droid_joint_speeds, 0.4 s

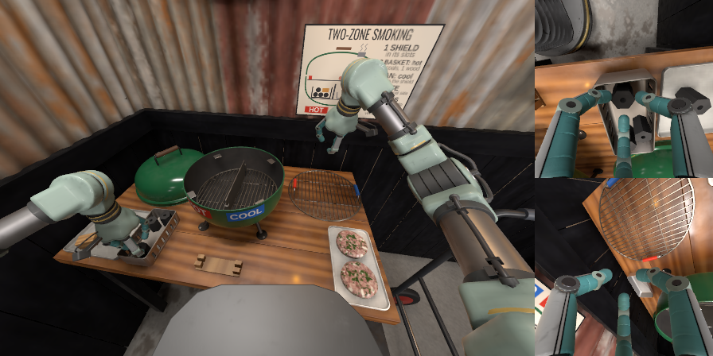R joints 82 26 -47 80 107 -138 -25, 661 -215 265, 42 0 -91, -37 91 -18, 40, tips 0 -28 146, 24 14 146, -24 14 147. L joints 47 71 -46 119 119 -120 8, 392 396 67, 4 2 -100, -26 97 1, 39, tips 0 27 146, 25 -14 147, -24 -13 146. Torso joints 267. Base. Head 0 40. Camera 111 2 570, 76 0 -65, 0 -100 0

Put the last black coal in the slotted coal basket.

[0.00, 0.00, 0.00, -0.01, 0.00, 0.00, 0.00, 0.72, 0.000, 0.000, 0.000, 0.000, 0.000, 0.000, 0.000, 0.000, 0.000, -0.13, 0.20, 0.24, -0.30, -0.31, 0.28, -0.55, 0.67, 0.000, 0.005, 0.000, 0.003, -0.002, 0.000, -0.004, -0.002, 0.000, 0.000, 0.000, 0.000, 0.000, 0.00, 0.00]
